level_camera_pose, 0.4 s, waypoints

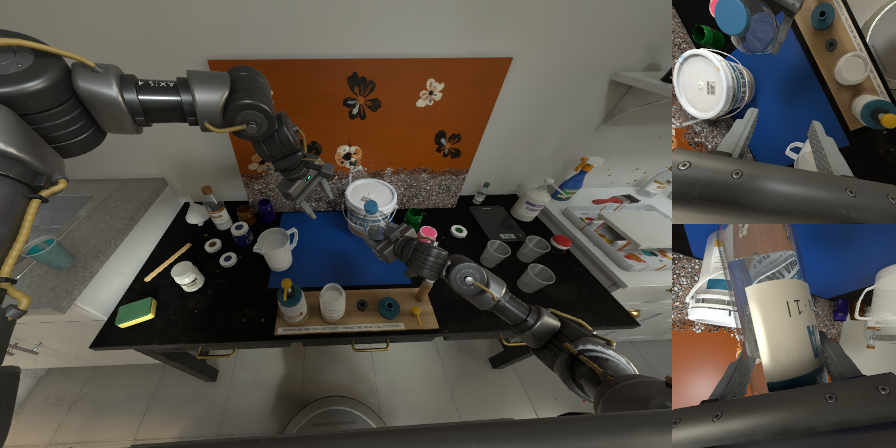R 127 523 466, -40 44 80, -78 31 -55, 71. L -42 383 441, 34 93 16, -61 35 -72, 60. Base. Head -3 46. Camera 749, 0 72 69, 100 0 0
R532631367460544580422531445071 L489596360534593516439535428060 B500500500 E500500

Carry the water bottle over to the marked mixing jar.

R509637369453545576431535437068 L489595360534593516439535428060
